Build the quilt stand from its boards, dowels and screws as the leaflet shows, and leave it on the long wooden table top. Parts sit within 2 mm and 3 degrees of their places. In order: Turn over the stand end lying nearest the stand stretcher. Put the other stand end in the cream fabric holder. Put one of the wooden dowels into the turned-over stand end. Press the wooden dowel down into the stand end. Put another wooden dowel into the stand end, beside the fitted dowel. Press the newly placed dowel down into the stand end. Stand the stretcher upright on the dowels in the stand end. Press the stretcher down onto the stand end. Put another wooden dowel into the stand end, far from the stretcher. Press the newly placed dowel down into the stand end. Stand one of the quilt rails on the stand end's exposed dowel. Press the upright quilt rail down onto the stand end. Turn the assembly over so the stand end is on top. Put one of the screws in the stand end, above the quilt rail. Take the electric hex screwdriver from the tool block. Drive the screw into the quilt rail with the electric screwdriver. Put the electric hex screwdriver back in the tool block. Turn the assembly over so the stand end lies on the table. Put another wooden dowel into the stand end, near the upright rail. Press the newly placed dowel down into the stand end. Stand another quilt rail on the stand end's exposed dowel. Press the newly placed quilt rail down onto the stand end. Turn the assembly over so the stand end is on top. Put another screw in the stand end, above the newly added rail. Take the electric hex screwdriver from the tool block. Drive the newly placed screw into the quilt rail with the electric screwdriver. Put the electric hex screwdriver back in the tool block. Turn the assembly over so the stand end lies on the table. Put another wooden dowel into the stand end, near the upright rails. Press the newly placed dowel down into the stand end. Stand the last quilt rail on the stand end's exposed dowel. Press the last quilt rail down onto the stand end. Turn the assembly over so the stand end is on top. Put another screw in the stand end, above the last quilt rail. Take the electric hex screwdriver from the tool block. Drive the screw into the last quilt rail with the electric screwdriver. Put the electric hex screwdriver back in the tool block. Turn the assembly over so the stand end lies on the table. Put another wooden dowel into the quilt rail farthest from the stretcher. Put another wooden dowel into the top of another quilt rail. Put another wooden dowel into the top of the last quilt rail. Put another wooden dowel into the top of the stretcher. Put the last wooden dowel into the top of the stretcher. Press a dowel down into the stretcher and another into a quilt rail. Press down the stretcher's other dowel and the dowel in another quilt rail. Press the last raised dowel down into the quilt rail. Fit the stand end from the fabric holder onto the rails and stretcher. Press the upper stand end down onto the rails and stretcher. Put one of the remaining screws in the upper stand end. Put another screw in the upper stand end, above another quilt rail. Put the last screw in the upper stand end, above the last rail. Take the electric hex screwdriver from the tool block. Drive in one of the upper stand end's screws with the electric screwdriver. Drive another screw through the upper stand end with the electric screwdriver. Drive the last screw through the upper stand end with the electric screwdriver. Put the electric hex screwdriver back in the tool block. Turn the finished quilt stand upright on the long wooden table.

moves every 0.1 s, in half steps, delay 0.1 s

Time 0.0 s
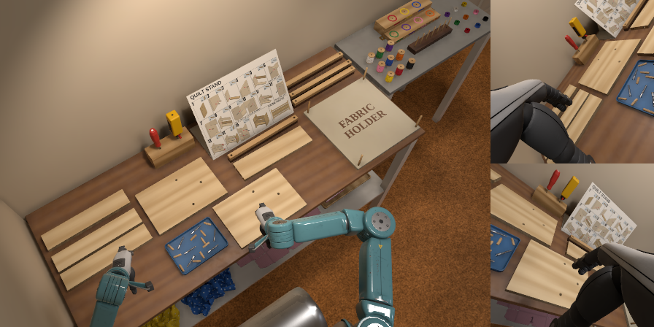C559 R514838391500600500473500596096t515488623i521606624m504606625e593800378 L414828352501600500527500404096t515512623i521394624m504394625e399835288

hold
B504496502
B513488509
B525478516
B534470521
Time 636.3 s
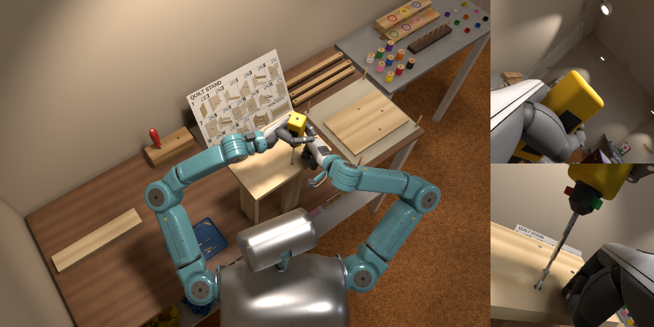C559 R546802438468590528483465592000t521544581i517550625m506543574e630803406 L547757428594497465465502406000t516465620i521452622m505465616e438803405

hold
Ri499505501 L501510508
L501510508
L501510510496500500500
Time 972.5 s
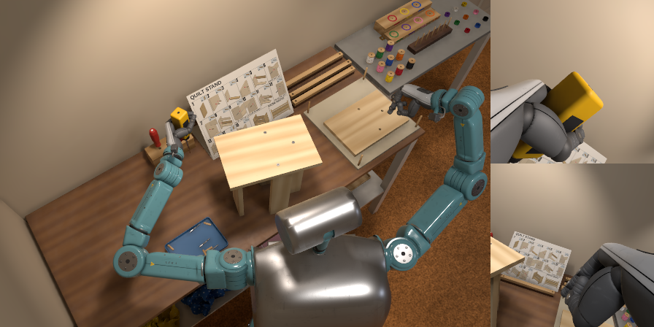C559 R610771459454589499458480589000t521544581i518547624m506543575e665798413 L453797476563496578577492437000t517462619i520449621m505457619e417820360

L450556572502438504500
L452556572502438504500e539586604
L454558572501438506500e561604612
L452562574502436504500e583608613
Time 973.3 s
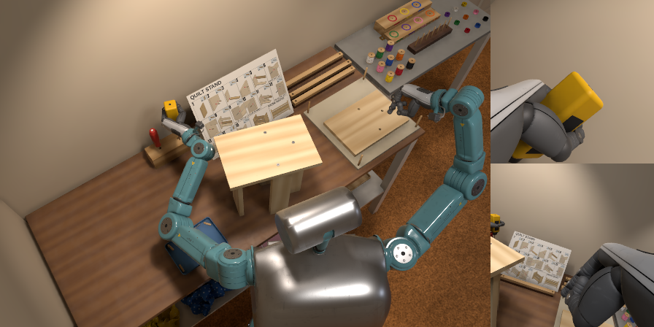C559 R610771459454589499458480589000t521544581i518547624m506543575e665798413 L428823509477495597597498523000t517462619i520449621m505457619e446852401

L469552556498456502500
L479544538498468502500t502480491i499518492m499502499
L488534519498482502500
L496522506498492500500
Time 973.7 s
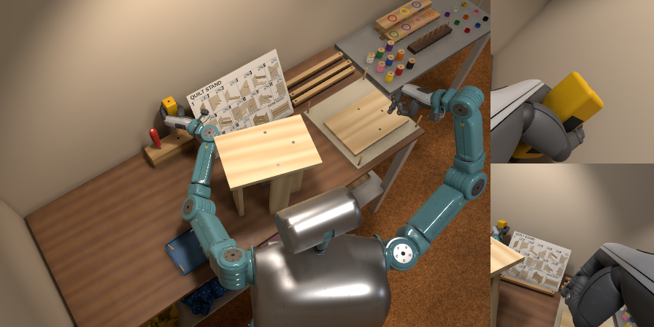C559 R610771459454589499458480589000t521544581i518547624m506543575e665798413 L424831516459495591591499541000t517461619i521449621m504458618e460848413

L500510502i498517492m501499501
L500502500
hold
Lt502481492m500502499
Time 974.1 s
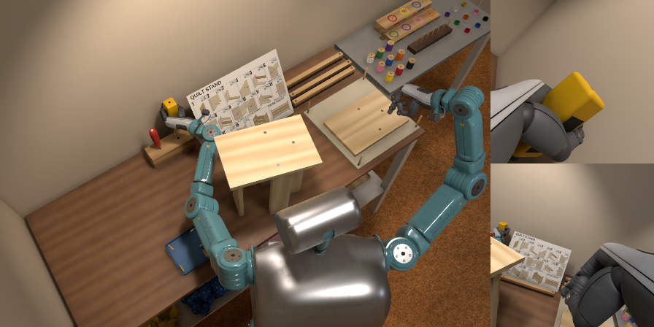C559 R610771459454589499458480589000t521544581i518547624m506543575e665798413 L424833516458495591591499542000t516461619i521449621m505456619e461848414

hold
L500500500498500498500
L500500500500500496500
L502500500
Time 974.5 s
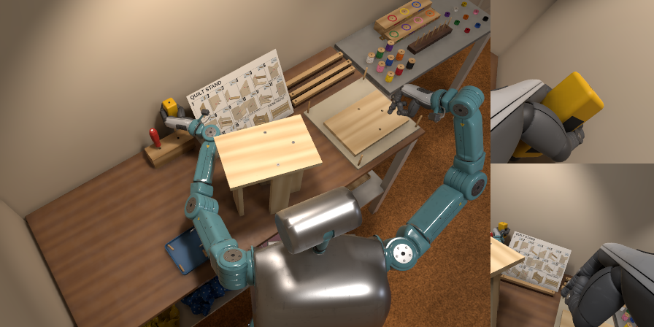C559 R610771459454589499458480589000t521544581i518547624m506543575e665798413 L424833516458496591591498542000t516461619i521449621m505457619e461848414

L502500500500500496500
L502502500500500496500
L502500500500500496500
hold
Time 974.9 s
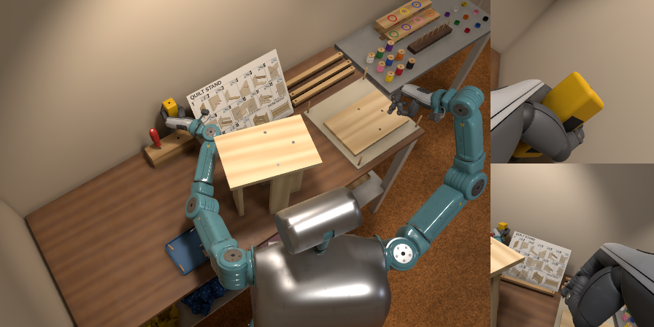C559 R610771459454589499458480589000t521544581i518547624m506543575e665798413 L424834516458496591591495542000t516461619i521449621m505457619e461849414

L500498500500500498500
hold
hold
L500500498
L502502498
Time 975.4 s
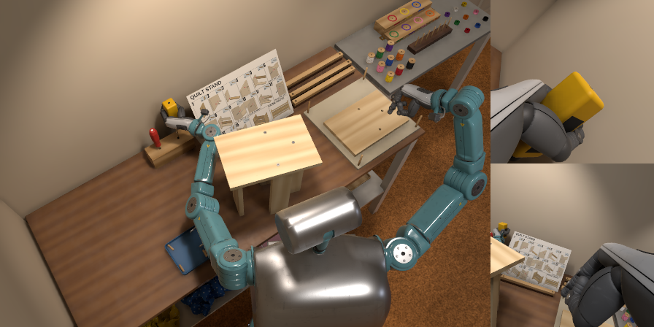C559 R610771459454589499458480589000t521544581i518547624m506543575e665798413 L424834516458495591591495542000t516461619i521449621m505457619e461849414

L500506498500500502500
L502508500
L500510500
L500510500
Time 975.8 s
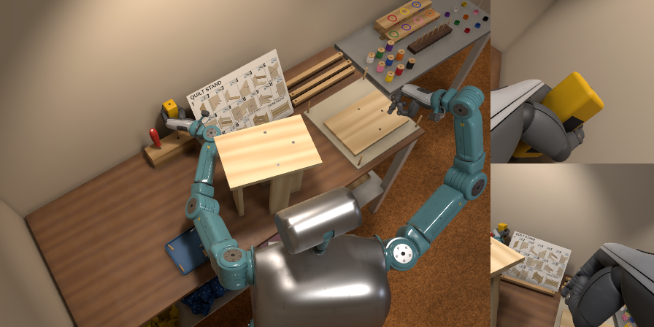C559 R610771459454589499458480589000t521544581i518547624m506543575e665798413 L424836516458495591591495542000t516461619i521449621m505457619e462849414

L500510500
L500512500
L500512500e510510499
L500510500e512512499
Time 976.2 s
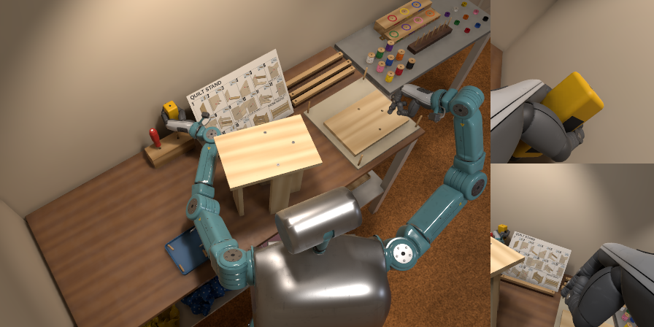C559 R610771459454589499458480589000t521544581i518547624m506543575e665798413 L424838516458495591591495542000t516461619i521449621m505457619e463851413

L502508500e510510499
L500506498
hold
Lt503480491i498516493
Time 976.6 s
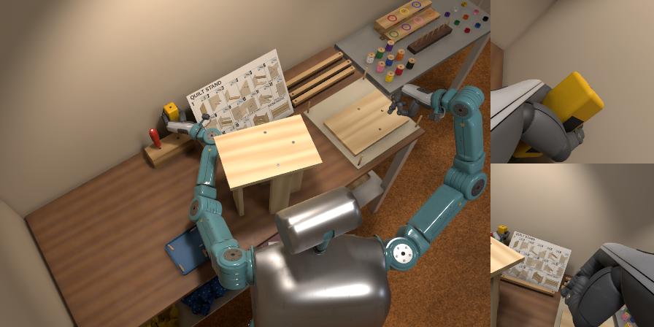C559 R610771459454589499458480589000t521544581i518547624m506543575e665798413 L424840516458495591591495542000t516461619i521449621m505457619e464852413

hold
hold
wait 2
L502496500
hold
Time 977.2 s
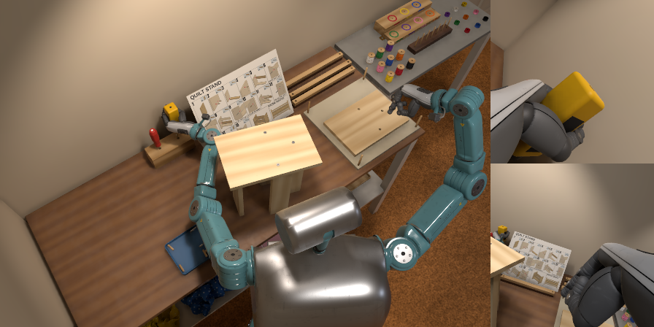C559 R610771459454589499458480589000t521544581i518547624m506543575e665798413 L424840516458495591591495542000t517461619i522449621m505457619e464852413

hold
L500498500
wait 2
Lt504481491i497516493m500502498
hold
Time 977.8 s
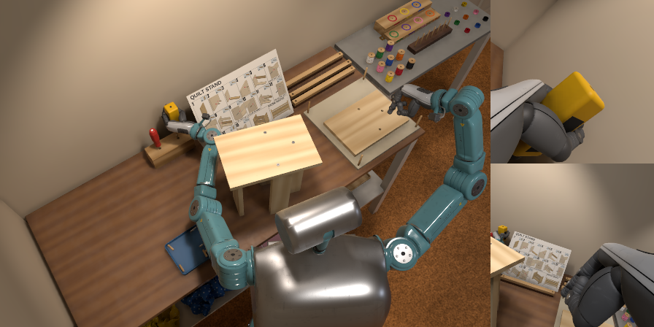C559 R610771459454589499458480589000t521544581i518547624m506543575e665798413 L424839516458495591591495542000t517461619i522449621m505457619e464852413

L500500500e508508501
R500502500e495506508 L500502500t503481492m500500501e512512501
R500504500e495508508 L502504500e510512501
R500506500e497508506 L500502500e508510501
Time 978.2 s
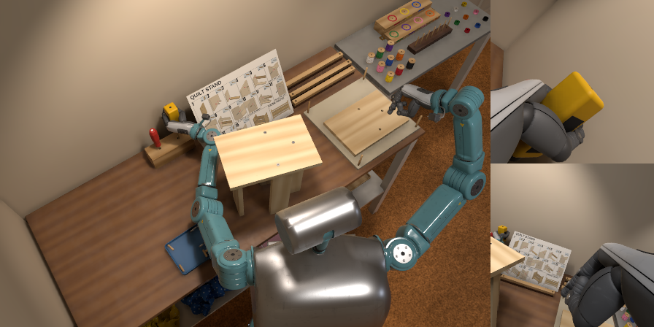C559 R610772460454589498458480589000t521544581i518547624m506543575e664799414 L424840516458495591591496542000t517461619i521448622m504457619e465854413

R502506500e498508504 L500504500m501502499e508512501
R502506500e497508506 L502506500e508514501
R500506500e497508506 L502508500e506514501
R500508498e497510506 L500506500m500503498e506514503
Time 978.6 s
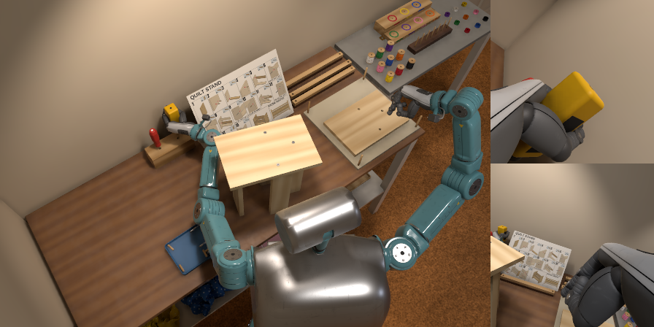C559 R610773460454589499458480589000t521544581i518547624m506543575e664801415 L424842516458495591591496542000t517462619i521448622m505457619e467857413

R500508498e497510506 L500506500e506514503
R500510500e497510506 L500508500e506516503
R500510500e498510504 L500508500e506516503
R500510500e500512504 L500510500e506518501
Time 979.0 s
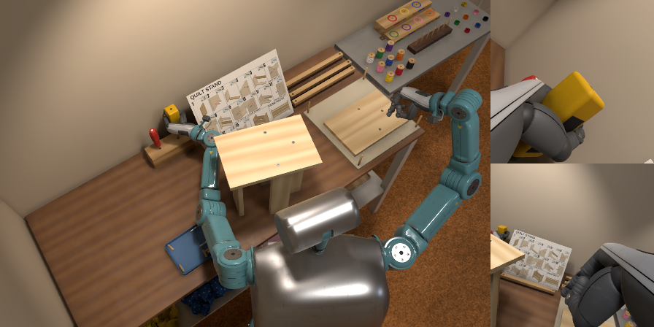C559 R610775459454589499458480589000t521544581i518547624m506543575e663803416 L424843516458495591591496542000t518462619i521448622m506457619e468860414

R500510500e499512506 L500514500e506520501
R500510502e497512506 L500520500e506520501
R498498502e500498498 L500500502e498496500
Le498490498
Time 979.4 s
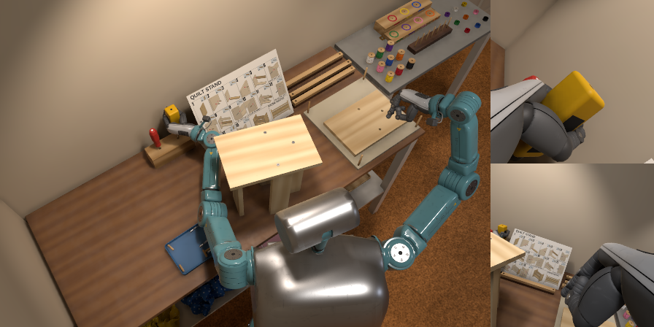C559 R610777460454589498458480589000t521544581i518547624m506543575e663805417 L424845516458496591591496542000t517462619i522448622m506457619e469862414

hold
hold
R502502502
L498502500
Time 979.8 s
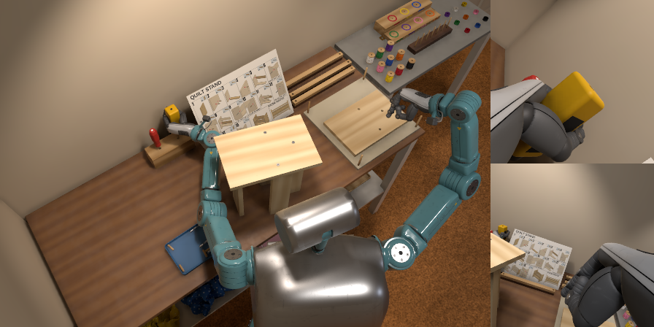C559 R610776460454589499458480589000t521544581i518547624m506543575e664804417 L424843516458495591591496542000t517462619i521448622m506458619e469861414

L498508498500500498500
L498516498
L498520500500500498500
L498520500500500496500
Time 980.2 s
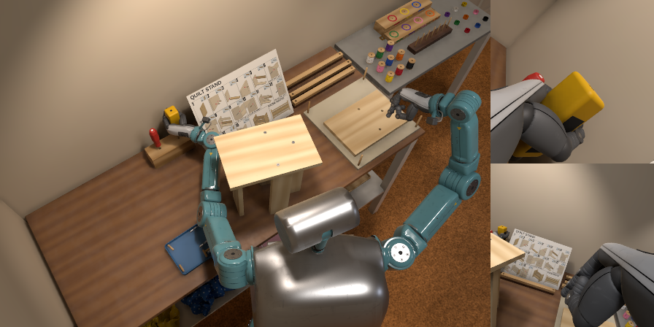C559 R610776460454589499458480589000t521544581i518547624m506543575e664804417 L424846516458495591591495541000t517462619i521448622m506458619e469862414

L498518500
L498518498500500496500
L500516498
L500514500500500498500
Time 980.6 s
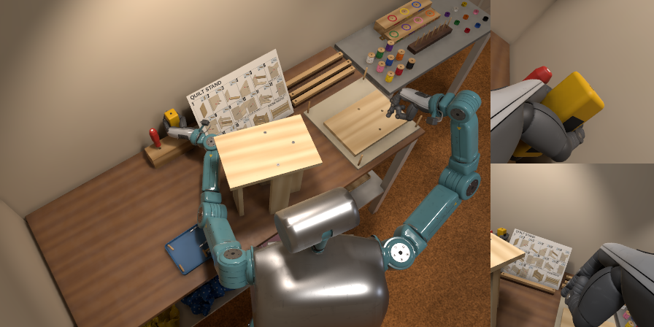C559 R610776460454589499458480589000t521544581i518547624m506543575e664804417 L423850515458495591591493541000t517462619i521448622m506458619e469863413

L500510500
L500508500500500498500
hold
hold
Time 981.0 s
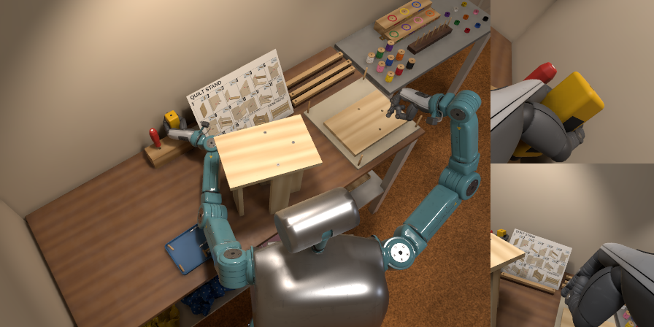C559 R610776460454589499458480589000t521544581i518547624m506543575e664804417 L423852515458495591591492541000t517462619i521448622m506458619e469864413

hold
L500498500500500500500t502486495i498512495
Lt501496499i499504499m500501500
L500500500t500501500i501500500m500499500
Li501499500m501498500
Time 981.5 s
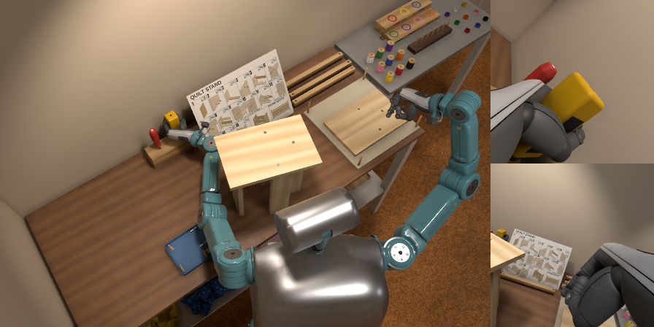C559 R610776460454589499458480589000t521544581i518547624m506543575e664804417 L423852515458495591591493541000t517464619i521447622m506457619e469864413

Lt500501500i501499500m501497500
Lt500501500i500499500
Lt499508502i500491501m502487503
Lt499519504i500481502m502477505
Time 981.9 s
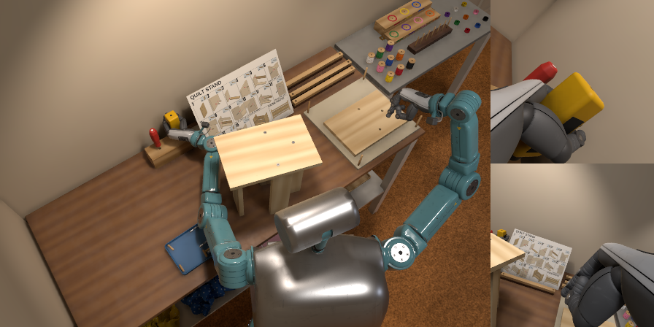C559 R610776460454589499458480589000t521544581i518547624m506543575e664804417 L423852515458495591591492541004t516467620i522442623m507453619e469864413

Lt499527504i501476502m500471506
Lt499525503i500479502m500473504
Lt499513501i499487501m497480502
Lt500503500i498494500m497488500
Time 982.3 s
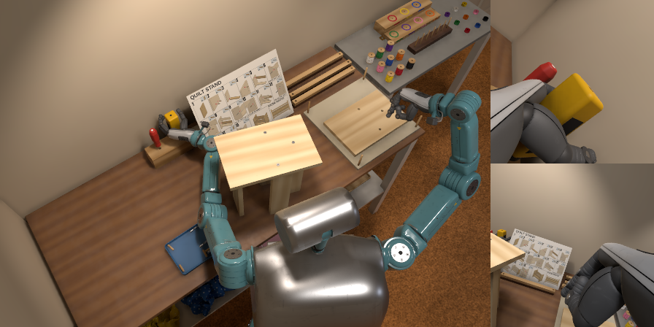C559 R610776460454589499458480589000t521544581i518547624m506543575e664804417 L423852515458495591591492541064t515495624i522415626m506418625e469864413

Lt500498500m497494500
hold
hold
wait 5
L505502490
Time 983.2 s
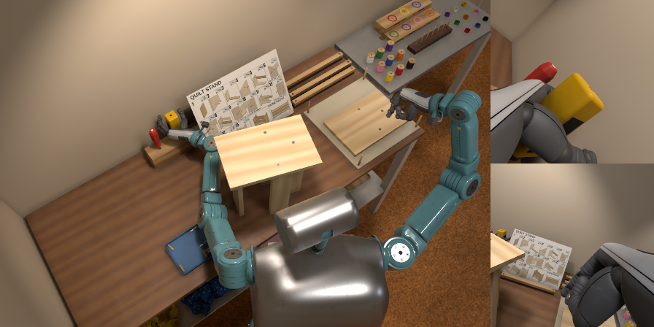C559 R610776460454589499458480589000t521544581i518547624m506543575e664804417 L423852515458495591591492541064t515493624i521414625m504414625e469864413

L508500481
L506484480
L503464484
L501446492
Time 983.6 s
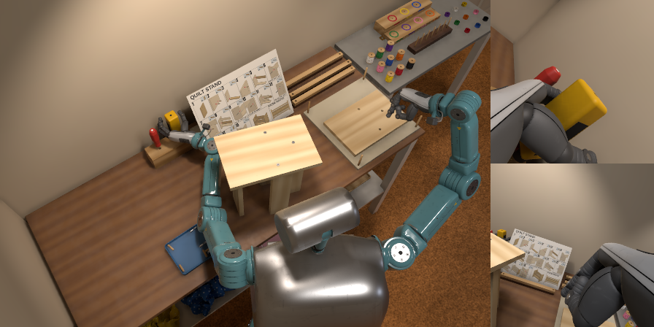C559 R610776460454589499458480589000t521544581i518547624m506543575e664804417 L424848512458495591591492541064t515493624i521414625m504414625e468867410

L498438496
L496434498
L496436498
L496442498e489478511
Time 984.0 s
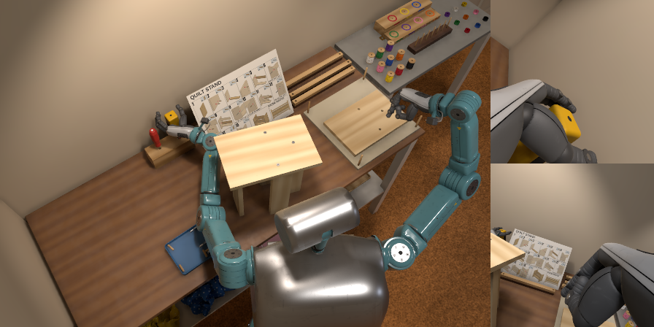C559 R610776460454589499458480589000t521544581i518547624m506543575e664804417 L424835511458495591591492541064t515493624i521414625m504414625e467863412

L496452498
L498466498
L500480500
L500490500
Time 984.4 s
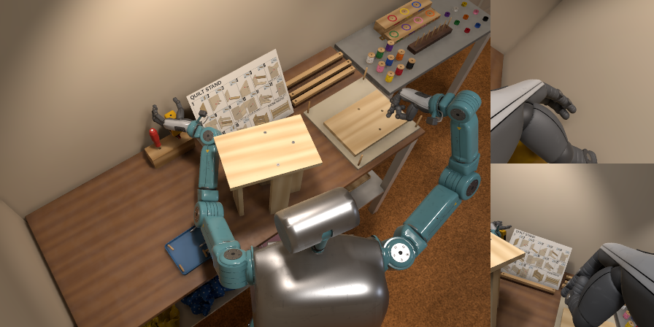C559 R610776460454589499458480589000t521544581i518547624m506543575e664804417 L423828511458495591591492541064t515493624i521414625m504414625e466860414

hold
hold
hold
R499500492 L507492489496508506500
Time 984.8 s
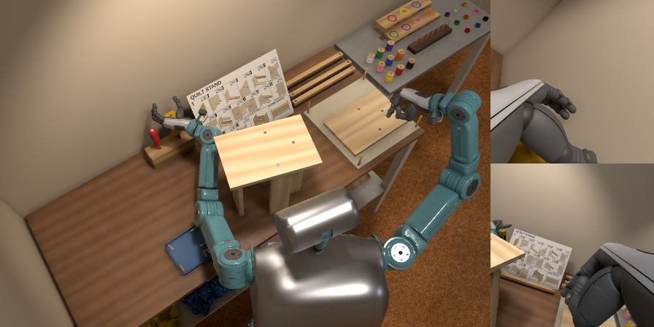C559 R610776460454589499458480589000t521544581i518547624m506543575e664804417 L423827511458495591591492541064t515493624i521414625m504414625e466860414

R499500484500502498500 L514484477491516511500
L521474462487526517500
R501500494 L528466454484536521500
L533460449480542524500e427518436
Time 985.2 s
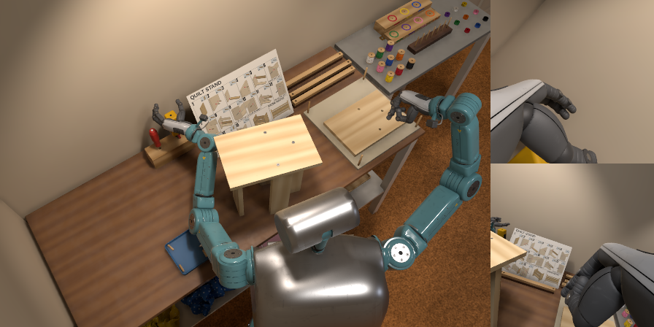C559 R610776457454589499459480589000t521544581i518547624m506543575e664804416 L429821503479501598598508521064t515493624i521414625m504414625e458866405

L537456445478544526500e417498435
L539454443478546528500e413480434
L539454443478546528500e413464434
L539454445478546528500e413448436
